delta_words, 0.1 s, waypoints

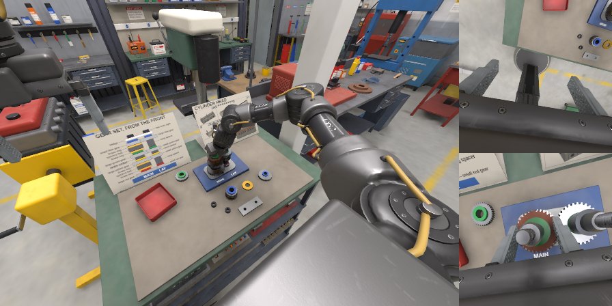R -75 565 601, -28 87 42, 83 0 56, 53. L -277 170 216, 0 100 0, 82 0 57, 110. Base. Head -35 43. Camera 724, 0 68 73, 100 0 0

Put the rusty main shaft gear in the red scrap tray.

R up 1 near 2 tipaway 0 close 40 L right 0 B501500500 E502499
